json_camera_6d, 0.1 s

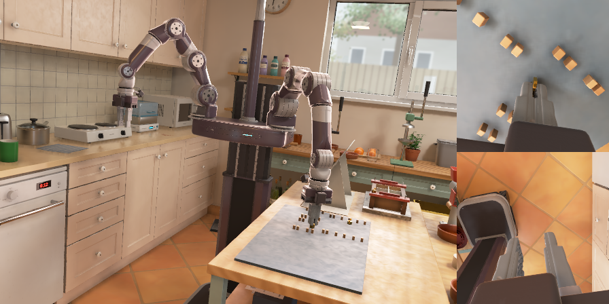R -448 -121 1693, -10 98 17, -93 -15 34, 27. L 297 243 1386, -10 98 17, -98 -7 -17, 3. Base. Camera 486, 10 -98 -18
{"right": {"position": [-0.448, -0.121, 1.693], "rotation": [-0.364, 0.127, -0.923, -0.927, -0.151, 0.345], "gripper": 0.027}, "left": {"position": [0.297, 0.243, 1.386], "rotation": [0.155, 0.189, -0.970, -0.983, -0.071, -0.171], "gripper": 0.003}, "base": [0.000, 0.000, 0.000]}

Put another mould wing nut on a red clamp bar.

{"right": {"position": [-0.448, -0.121, 1.693], "rotation": [-0.364, 0.127, -0.923, -0.926, -0.151, 0.345], "gripper": 0.027}, "left": {"position": [0.298, 0.226, 1.383], "rotation": [0.155, 0.187, -0.970, -0.983, -0.071, -0.171], "gripper": 0.000}, "base": [0.000, 0.000, 0.000]}
